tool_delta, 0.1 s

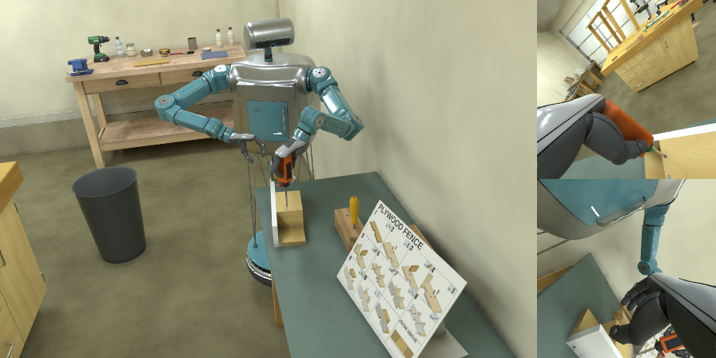R -119 872 1823, 40 81 -42, 90 -43 4, 40, tips 15 20 125, 21 74 125, 4 75 125. L -2 799 1526, -6 100 2, 88 4 48, 32, tips 26 -22 124, 15 -71 124, 3 -68 124. Base. Camera 1055, -4 47 88, 100 8 0

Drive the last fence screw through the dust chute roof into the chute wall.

R499500501500500500501t500500500i500500500m500499500 L497501514499499501485t496454478i505531488m502513495 B500500500
